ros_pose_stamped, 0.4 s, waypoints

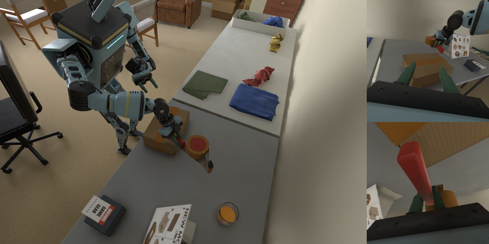R 686 -392 155, 48 -15 -86, 29 96 0, 22. L 417 -129 209, 82 -54 -20, -55 -84 2, 60. Base. Camera 835 -845 905, -18 60 -78, 95 32 3
right_pose: {position: {x: 0.6864, y: -0.3915, z: 0.1552}, orientation: {x: 0.142, y: 0.955, z: -0.041, w: 0.259}}
right_gripper: {position: 0.0218}
left_pose: {position: {x: 0.4173, y: -0.1289, z: 0.2088}, orientation: {x: 0.743, y: -0.216, z: 0.604, w: 0.189}}
left_gripper: {position: 0.0601}
base: {forward: 0.0000, left: 0.0000, turn_left: 0.000}

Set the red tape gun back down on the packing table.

right_pose: {position: {x: 0.6877, y: -0.3916, z: 0.1565}, orientation: {x: 0.142, y: 0.953, z: -0.040, w: 0.264}}
right_gripper: {position: 0.0000}
left_pose: {position: {x: 0.4181, y: -0.1292, z: 0.2083}, orientation: {x: 0.745, y: -0.217, z: 0.602, w: 0.188}}
base: {forward: 0.0126, left: -0.0228, turn_left: 0.050}
